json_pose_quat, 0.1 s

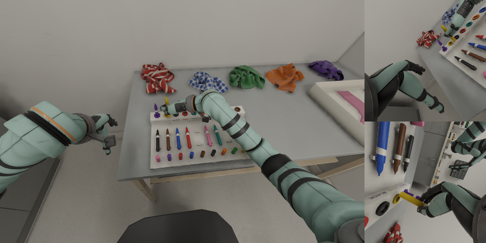R 567 -11 117, 77 33 -54, -36 93 6, 9, tips 12 30 105, 21 51 106, 5 52 105. L 400 171 177, 0 0 -100, -100 0 0, 81, tips 13 10 103, 18 -89 104, 3 -90 105. Base. Camera 152 -9 540, 61 -9 -79, -13 -99 2
{"right": {"position": [0.567, -0.011, 0.117], "rotation": [0.466, -0.147, 0.865, 0.112], "gripper": 0.009, "thumb": [0.012, 0.030, 0.105], "index": [0.021, 0.051, 0.106], "middle": [0.005, 0.052, 0.105]}, "left": {"position": [0.400, 0.171, 0.177], "rotation": [0.002, 0.708, -0.706, -0.001], "gripper": 0.081, "thumb": [0.013, 0.010, 0.103], "index": [0.018, -0.089, 0.104], "middle": [0.003, -0.090, 0.105]}, "base": [0.000, 0.000, 0.000]}

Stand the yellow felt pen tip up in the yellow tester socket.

{"right": {"position": [0.578, 0.000, 0.116], "rotation": [0.554, -0.166, 0.806, 0.125], "gripper": 0.000, "thumb": [0.014, 0.042, 0.101], "index": [0.019, 0.044, 0.104], "middle": [0.005, 0.047, 0.103]}, "left": {"position": [0.400, 0.170, 0.177]}}
